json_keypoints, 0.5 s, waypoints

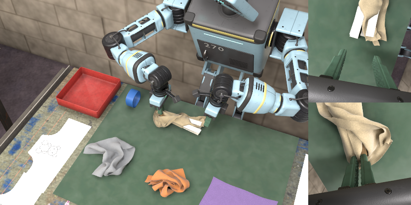R 464 -153 893, -1 0 -100, 100 -1 -1, 7. L 469 66 956, -1 -17 -99, -100 0 1, 51. Base. Camera 1405 322 2158, -58 -31 -75, -44 90 -3
{"right": {"points": [465.4, -153.4, 1013.0, 450.9, -153.3, 893.1, 477.5, -153.5, 892.8]}, "left": {"points": [469.7, 86.1, 1074.5, 433.2, 65.9, 956.6, 503.8, 65.5, 955.9]}, "base": [0.0, 0.0, 0.000]}

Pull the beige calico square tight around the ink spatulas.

{"right": {"points": [465.5, -153.4, 1012.9, 450.6, -153.3, 893.0, 477.9, -153.6, 892.8]}, "left": {"points": [470.2, 86.1, 1074.3, 433.7, 65.9, 956.4, 504.2, 65.6, 955.7]}, "base": [0.0, -0.1, 0.000]}
